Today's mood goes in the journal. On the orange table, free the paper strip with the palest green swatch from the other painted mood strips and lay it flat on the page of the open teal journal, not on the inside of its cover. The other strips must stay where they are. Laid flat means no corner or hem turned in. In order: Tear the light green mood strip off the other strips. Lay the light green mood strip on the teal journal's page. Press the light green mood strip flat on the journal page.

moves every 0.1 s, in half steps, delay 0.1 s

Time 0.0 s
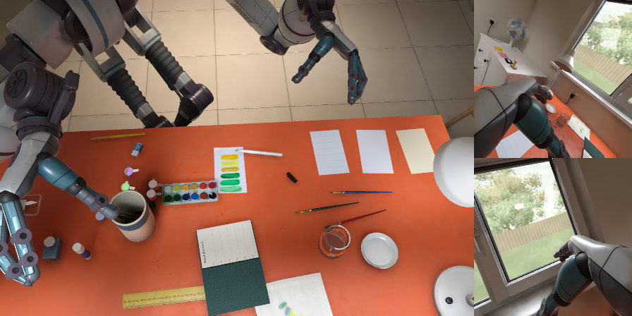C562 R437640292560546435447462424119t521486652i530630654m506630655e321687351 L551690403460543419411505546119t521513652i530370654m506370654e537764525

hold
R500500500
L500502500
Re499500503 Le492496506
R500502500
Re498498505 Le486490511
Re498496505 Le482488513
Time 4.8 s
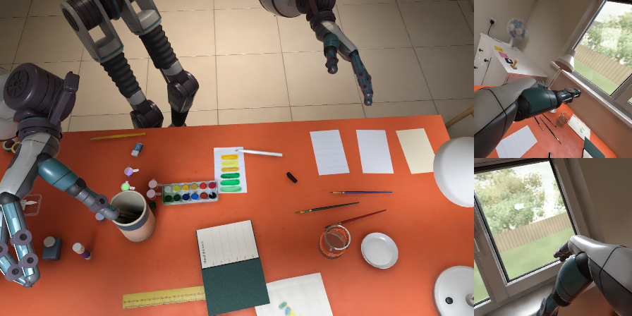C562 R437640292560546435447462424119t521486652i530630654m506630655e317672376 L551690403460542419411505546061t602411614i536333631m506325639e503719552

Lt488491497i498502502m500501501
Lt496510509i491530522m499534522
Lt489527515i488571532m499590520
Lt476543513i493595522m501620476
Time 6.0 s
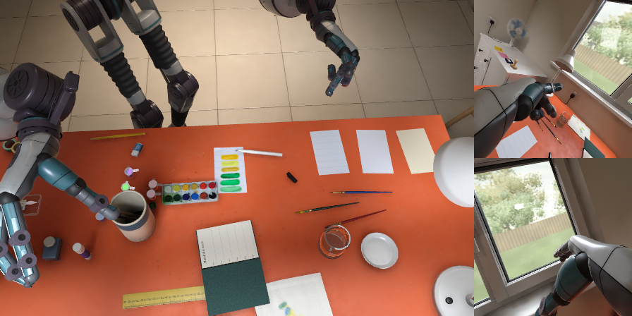C562 R437640292560546435447462424119t528489653i530632653m506631654e317672376 L551690403460542419411505546000t574396612i524427657m509446593e503719552

Rt561599459i506535476m500542485 Lt464547489i497503498
Rt513605443i506531473m501544475 Lt464548488i496503498
Rt479576455i504520481m501524483 Lt461550489i495503498
Rt476535480i501506494m500512489 Lt460551495
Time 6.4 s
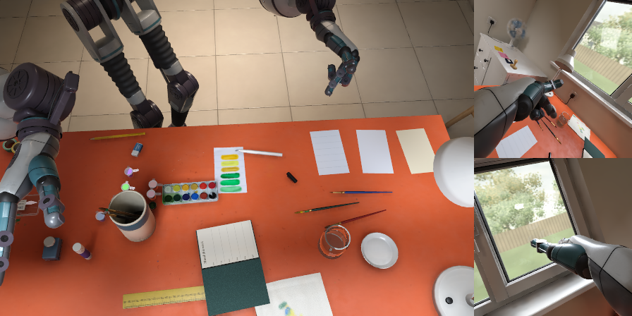C562 R437640292560546435447462424051t597604604i537671627m506681634e317672376 L551690403460542419411505546000t581393604i524429657m509446593e503719552

Rt489508497i498498502m500502498 Lt459552496i495502498
Rt496490509i491470523m499470519 Lt457554494i495501498
Rt490473515i488429532m499412522 Lt456554494i496501499
Rt477457513i492404523m501380480 Lt457553495
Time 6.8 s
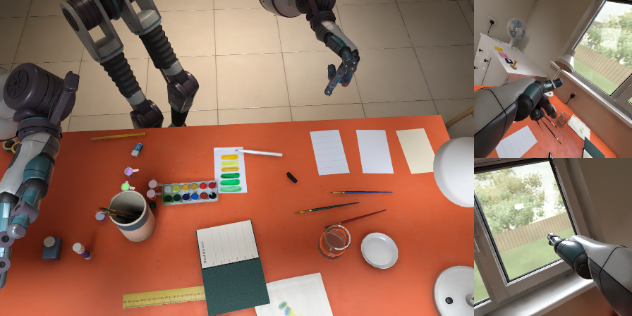C562 R437640292560546435447462424021t576619601i531655641m506666644e317672376 L551690403460542419411505546000t581393604i524429656m509446593e503719552

Rt462448499i498425506m503409445 Lt457553495i496500499
Rt466460493i501460497m502460449 Lt457554494i497500499
Rt479475492i500488497 Lt455555493
Rt489488496i500498499m501498492 Lt456555493
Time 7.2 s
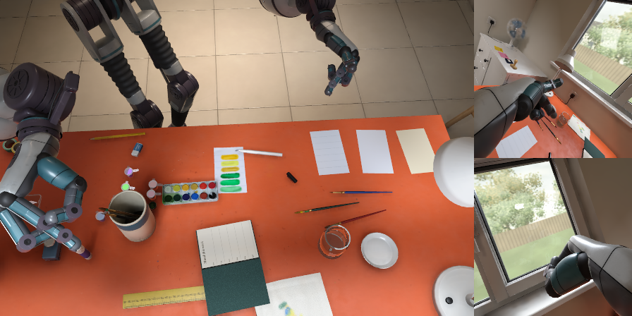C562 R437640292560546435447462424000t543566607i526558653m508555599e317672376 L551690403460542419411505546000t581393604i524429657m509446593e503719552

Rt490492494i499503500m500499495 Lt456555494i498499499
R504506505t493497497i499503500 L499502498501502497500t456555493i498499499
R510514511t497497499i499505501 L495504494499506494500t456554494
R519524520t497498498i500501501 L488508490497510490500t455555494
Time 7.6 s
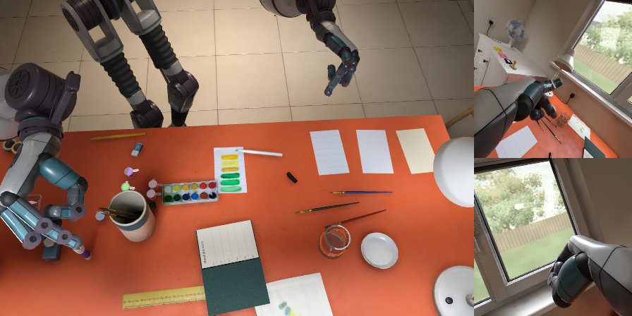C562 R438641293560546435447462424000t532556602i525563654m508554593e317672376 L551691403460543419412506547000t581393604i524429657m509446593e503719552

R527532529i500501501e517520507 L483512484495512485500t453557492
R537544540i500499501e522528509 L478518477495518480500t455555493i499499499
R543554548i500496499e530540512 L473522473493522477500t454555493
R549568554e537552517 L471528472492524475500t454555493
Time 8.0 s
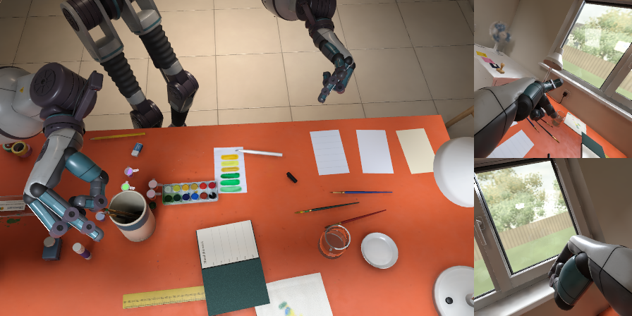C562 R444649300560546435447462424000t530554600i525565655m508554593e321677377 L547693399457546422419518556000t581393604i524429657m509446593e507716554

R551566555i501496499e541554520 L467526469491526473500t454555493
R552566557499498503500e536548523 L466526467491526473500t452557492
R550568558497494508500e526538521 L466530467492526475500t452557492
R549566559494488516500e512522516 L468530467492524475500t454555493
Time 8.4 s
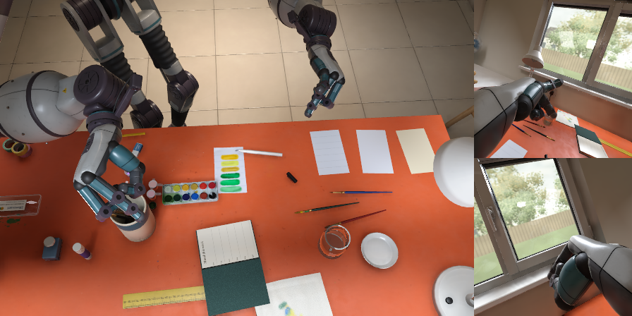C562 R455663312560547435448461424000t529554600i526560654m508554593e329688381 L539700392452551428436537568000t581393604i524429657m509446593e518710556

R549568559493482523500e500508509 L468532467491524473500t454555492e538480477
R548566557493478526500e496500502 L466532467493526472500t454555493i500499500e525490468
R546570558493478528500e496498500 L464534466494526474500t452557492
R544570559492478529500e498500501 L466532466492526475500t453555493
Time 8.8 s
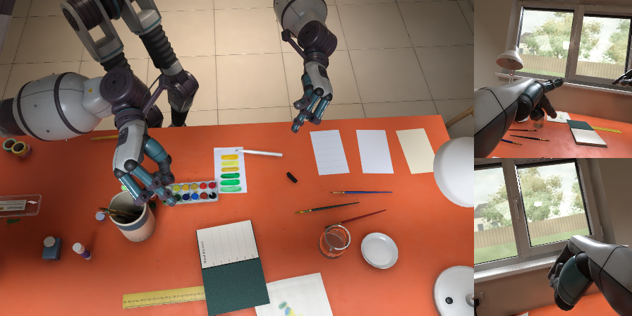C562 R466678325559553439465449421000t529554600i526560654m508554593e331691383 L532707385451557434459551575000t581393604i524428657m509446593e526705552

R544570559492478529500e503502501 L464534466491526473500t453555492
R542572560492478529500e504504500 L466536466493526472500t453555493
R541572558492478529500e507506501 L466536466493526472500t451557492
R540576559493476528500e507506501 L466538466493524472500t451557491
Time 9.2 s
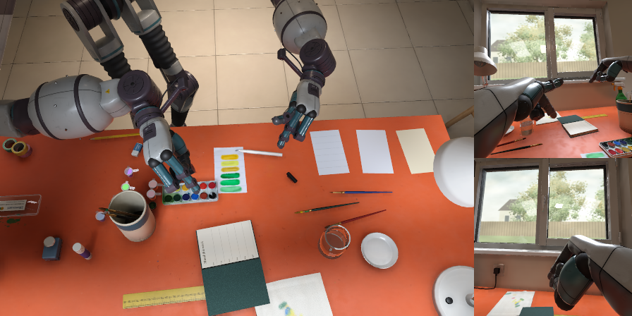C562 R475693338555561444489438422000t529554600i526560654m508554593e333693384 L525715378451563440485562577000t581393604i524428657m509446593e525708541

R539578557493476528500e510508502 L466536466494524474500t455554491i500500499
R534578557492478529500e510508502 L466536467494526474500t460552486i499501499
R532580556492478529500e512508503 L466538467493526472500t459552488i499501499
R531578554493478528500e512508503 L467538469494524474500t456554491
